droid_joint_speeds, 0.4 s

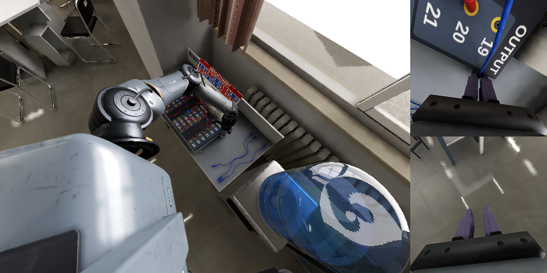R joints -2 3 -116 73 -35 -48 145, -278 33 820, -51 5 -86, -2 100 7, 24. L joints 45 48 -88 71 -50 -17 57, 407 380 834, -1 1 -100, 76 65 0, 10. Torso joints 638. Base. Head 74 69. Camera 175 54 1745, 10 35 -93, 96 -27 0

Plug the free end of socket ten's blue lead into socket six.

[0.00, 0.00, 0.00, 0.00, 0.00, 0.00, 0.00, 0.75, 0.10, 0.15, -0.05, 0.24, -0.06, 0.01, 0.07, 0.99, -0.001, 0.000, 0.000, 0.000, 0.00, 0.00]
